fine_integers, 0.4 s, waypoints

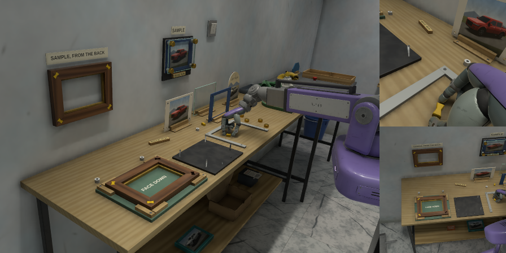R 574 -234 16, -11 42 -90, 98 17 -4, 10, tips 15 28 122, 16 69 123, 6 36 85, -9 31 77, -18 32 69. Base. Camera 309 1113 578, 30 -88 -37, -94 -35 6
57369,-23383,1563,-17824,-21002,-3637,994,1510,2757,12185,1567,6940,12288,636,3561,8538,-890,3102,7744,-1784,3159,6881,0,0,0

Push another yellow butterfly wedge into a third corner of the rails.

57287,-23380,1728,-17820,-21000,-3633,149,1523,3341,12211,1565,6508,12249,632,3590,8606,-909,3114,7750,-1754,3212,6994,7,4,0
